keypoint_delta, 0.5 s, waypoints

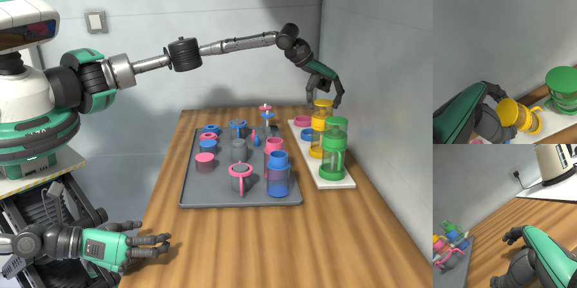R -164 470 614, 62 34 71, 76 0 -65, 74, tips 15 2 124, 24 91 125, 6 92 125, -10 40 66, -21 39 60. L 292 341 1009, 0 100 0, -100 0 -3, 50, tips 15 -14 125, 24 -81 126, 5 -79 125, -10 -43 56, -22 -42 51. Base. Camera 516, -2 41 91, 100 5 0

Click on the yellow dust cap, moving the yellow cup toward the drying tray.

R500500500t500500500i500500500m500500500r500500500l500500500 L500507500496501500505501500t500503500i500497500m500497500r500501500l500500500 B500500500
